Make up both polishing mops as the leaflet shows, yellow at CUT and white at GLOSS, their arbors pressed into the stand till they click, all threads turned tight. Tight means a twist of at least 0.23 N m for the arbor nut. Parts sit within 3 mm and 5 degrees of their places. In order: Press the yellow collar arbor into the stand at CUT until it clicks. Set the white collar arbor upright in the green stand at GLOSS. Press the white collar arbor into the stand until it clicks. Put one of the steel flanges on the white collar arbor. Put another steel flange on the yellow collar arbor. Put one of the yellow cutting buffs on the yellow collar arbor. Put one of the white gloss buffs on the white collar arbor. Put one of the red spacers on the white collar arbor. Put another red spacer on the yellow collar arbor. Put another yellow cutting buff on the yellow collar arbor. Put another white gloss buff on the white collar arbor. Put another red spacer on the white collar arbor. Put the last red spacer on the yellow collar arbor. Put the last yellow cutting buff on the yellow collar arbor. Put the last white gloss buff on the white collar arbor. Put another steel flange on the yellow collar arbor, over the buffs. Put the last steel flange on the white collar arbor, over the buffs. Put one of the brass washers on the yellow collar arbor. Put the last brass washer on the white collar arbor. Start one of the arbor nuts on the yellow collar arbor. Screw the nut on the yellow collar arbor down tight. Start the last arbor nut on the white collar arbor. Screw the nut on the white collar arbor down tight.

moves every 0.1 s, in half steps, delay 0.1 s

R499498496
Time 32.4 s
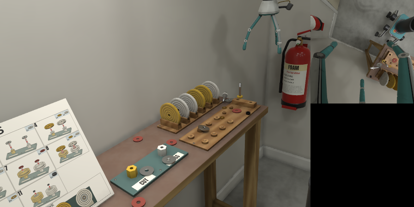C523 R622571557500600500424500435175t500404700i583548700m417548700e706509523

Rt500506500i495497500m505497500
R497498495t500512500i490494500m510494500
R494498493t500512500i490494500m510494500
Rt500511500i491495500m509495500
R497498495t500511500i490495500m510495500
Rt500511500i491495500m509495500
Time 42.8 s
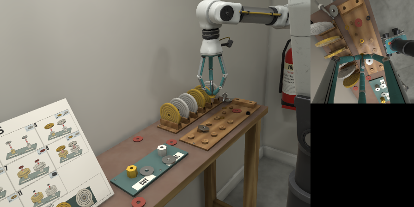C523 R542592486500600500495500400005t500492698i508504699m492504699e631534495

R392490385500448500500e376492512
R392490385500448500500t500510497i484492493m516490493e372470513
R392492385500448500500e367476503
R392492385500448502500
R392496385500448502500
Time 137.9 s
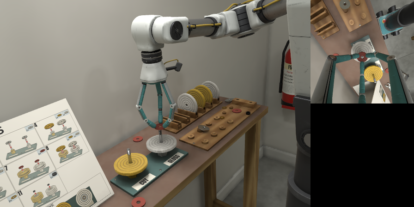C523 R495594440500600500484500401024t500483698i517510698m484509698e573529486

hold
hold
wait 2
R497502497
R495504497
R495506497
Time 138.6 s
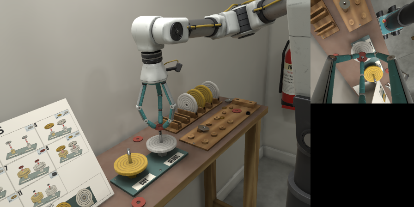C523 R495595440500600499484500401024t500483698i517510698m484509698e573530486

R497506497
R499508496
R499510496
R499510496
R499510496
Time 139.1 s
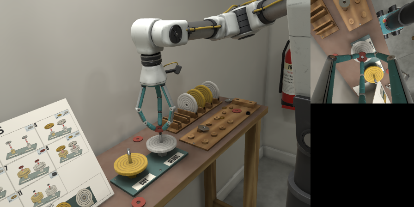C523 R495597440500600499484500401024t500483698i517510698m484509698e573530486

hold
hold
hold
hold
R500516498
R500534498
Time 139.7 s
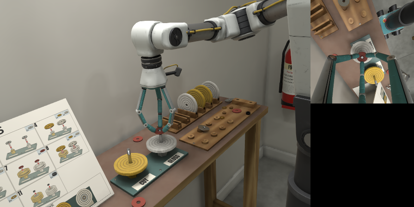C523 R494598440500600499484500401024t500482698i517509698m484508698e573531486

R500550498
R499554496
R499542496t500501499i497498499m503499499
R499526496t500495501i502502501m497503501
R500512498t500491501i506504501m492505501
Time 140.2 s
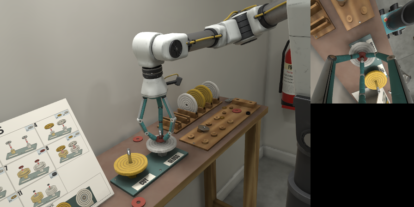C523 R494607440501600499484499401024t500482698i517509698m484508698e574535484

Rt500491501i507505501
Ri505503501
hold
hold
R501482496
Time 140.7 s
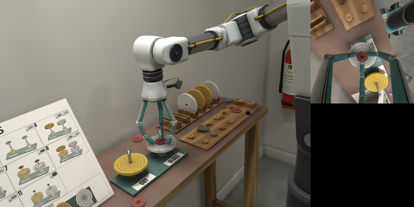C523 R494608440500600499484500401042t500472699i524514700m477513699e574536484

R501462496
R500436498
R498422492t500499500i501500500m498501500
R487420462500504500500
R477432425500508500500
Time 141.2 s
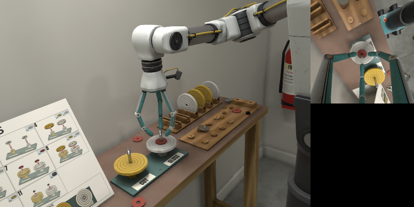C523 R494597439500600499483499401044t500472699i524514700m475514699e573531485

R464462385500510500500
R455494363502512500500
R452524353502514500500
R452542351500514500500
R455554354500514500500
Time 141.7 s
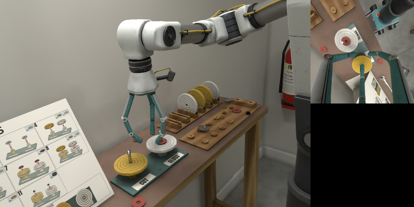C523 R487595417500600500476500403044t500471699i525514700m475514699e559532475

R456566358500512500500
R460582370500512502500
R464594387500510502500
R476586421498508502500
R486568456
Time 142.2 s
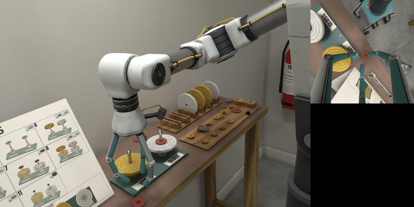C523 R478612390501600500468500405045t500471699i525514700m475514699e545542452

R496542482
hold
hold
hold
hold
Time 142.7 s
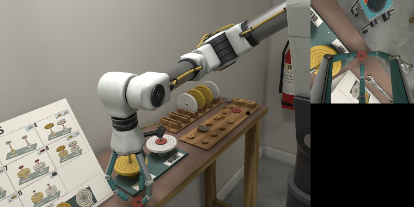C523 R477618388500600499467499406045t500471699i525514700m475514699e546544450

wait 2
R500510502
R499520504
R499526504
R498524502
R500518500
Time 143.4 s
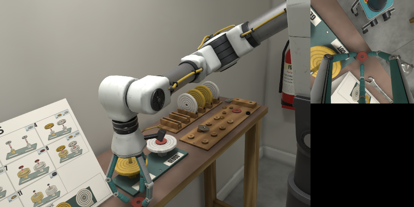C523 R477620389500600499467499406045t500471699i525514700m475514699e546545449

R502514498t500502500i497499500m502499500
Rt500504500i495498500m504498500
R502504498t500504500i495497500
R500502498t500504500i496497500m504498500
Rt500504500i496497500m504498500
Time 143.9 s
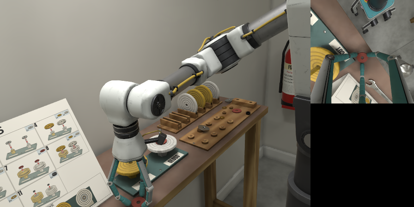C523 R477623389500600499467499406036t500476699i520512700m478512699e546546449

Rt500504500i495497500m504498500
Rt500499500i499500500m499500500
Rt500503499i494497498m505497499
Rt500507498i491495497m509495497
hold
